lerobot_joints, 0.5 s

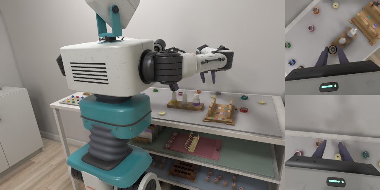R joints 85 24 -85 57 -116 62 -143, 749 -203 101, 56 0 -83, 1 -100 0, 53. L joints 102 9 -99 93 -95 71 -124, 490 -68 127, 30 -17 -94, -50 -87 0, 36. Torso joints 360. Base. Camera -515 -503 476, 79 52 -33, 52 -85 -9
{"right_j1.pos": 84.6, "right_j2.pos": 24.0, "right_j3.pos": -84.8, "right_j4.pos": 56.8, "right_j5.pos": -115.7, "right_j6.pos": 61.5, "right_j7.pos": -142.7, "right_grip.pos": 41, "left_j1.pos": 102.0, "left_j2.pos": 8.7, "left_j3.pos": -99.0, "left_j4.pos": 92.6, "left_j5.pos": -95.1, "left_j6.pos": 70.7, "left_j7.pos": -123.6, "left_grip.pos": 28, "t1.pos": 359.9, "forward.pos": 0.0, "left.pos": 0.0, "turn_left.pos": 0.0}

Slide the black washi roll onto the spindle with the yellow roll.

{"right_j1.pos": 84.5, "right_j2.pos": 22.3, "right_j3.pos": -84.8, "right_j4.pos": 54.3, "right_j5.pos": -116.2, "right_j6.pos": 60.5, "right_j7.pos": -142.9, "right_grip.pos": 42, "left_j1.pos": 101.2, "left_j2.pos": 8.8, "left_j3.pos": -99.5, "left_j4.pos": 92.7, "left_j5.pos": -95.8, "left_j6.pos": 70.0, "left_j7.pos": -123.6, "left_grip.pos": 27, "t1.pos": 359.9, "forward.pos": -0.1, "left.pos": 0.0, "turn_left.pos": 0.0}
